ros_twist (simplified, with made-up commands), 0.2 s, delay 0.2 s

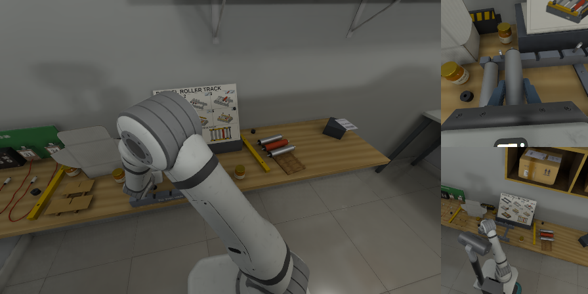R 526 365 85, 75 5 -66, 7 -100 -1, 36. Base. Head -9 43. Camera 6 137 692, 73 -12 -68, -16 -99 0

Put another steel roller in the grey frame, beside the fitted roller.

twist: {linear: {x: 0.000, y: 0.001, z: -0.033}, angular: {x: 0.00, y: 0.00, z: 0.00}}
gripper: {position: 0.000}
cmd_vel: {linear: {x: 0.000, y: 0.000}, angular: {z: 0.00}}
head: {pan: 0.00, tilt: 0.00}
